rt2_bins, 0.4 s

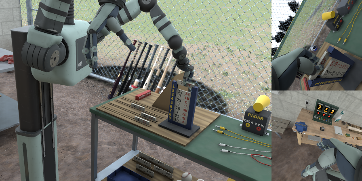R 398 -425 601, 48 -6 -88, -70 -63 -33, 81, tips 13 -10 103, 18 89 104, 3 90 105, -11 90 102. L 533 385 276, -7 2 -100, -51 -86 2, 3, tips 13 -30 104, 18 -46 106, 3 -45 106, -10 -43 102. Base. Camera 599 -1021 766, -21 90 -37, 96 26 7

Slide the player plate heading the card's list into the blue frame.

0 128 128 128 128 128 128 0 128 128 128 128 128 128 128 128 128 128 128 128 127 128 125 128 125 128 255 128 128 128 128 128 128 128 128 128 128 128 128 128 128 128
